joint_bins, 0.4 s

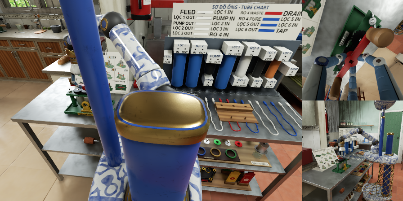R joints -43 50 22 68 -19 64 -115, 395 479 174, 0 1 -100, -100 -1 0, 25, tips 0 -25 146, 17 10 146, -15 9 146. Torso joints 581. Base. Camera -346 -3 649, 80 9 -59, 11 -99 0

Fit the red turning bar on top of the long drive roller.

129 130 128 130 128 124 128 16 129 119 133 137 136 134 121 133 132 128 128 128 128
